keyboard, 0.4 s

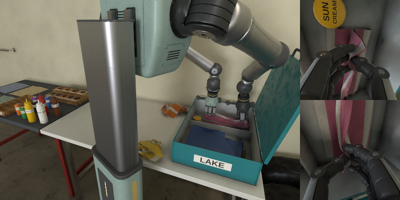R 555 566 971, 22 96 17, 39 -25 89, 0, tips 0 -10 145, 23 -2 144, 0 7 148, -23 -3 144. L 388 565 1051, 12 97 23, 42 -26 87, 0, tips 0 9 144, 23 1 144, 0 -8 147, -23 1 145. Base. Camera 648, 0 41 91, 100 1 0

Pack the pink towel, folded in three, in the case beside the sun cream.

R> a8 f23 s20 k3 e1 j1 L> a9 f24 s20 k3 j1
